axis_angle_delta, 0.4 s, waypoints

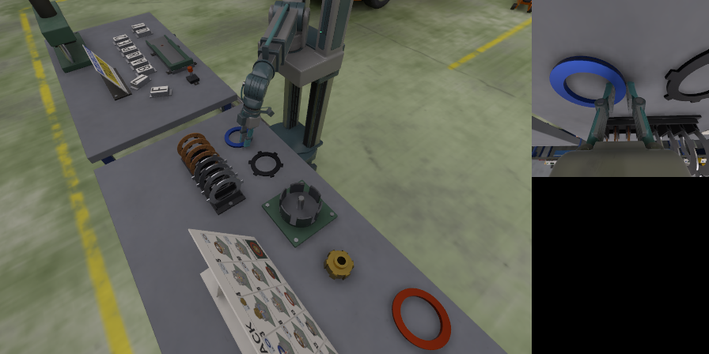R 537 348 18, 29 0 -96, 0 100 0, 18. Base. Camera 862 976 735, -33 -49 -81, -82 58 -2

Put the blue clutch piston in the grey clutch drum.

position: -0.1 1.6 4.0; rotation: 0.04 0.01 1.00 2.1; gripper: 0.0
base: 0.0 0.0 0.0
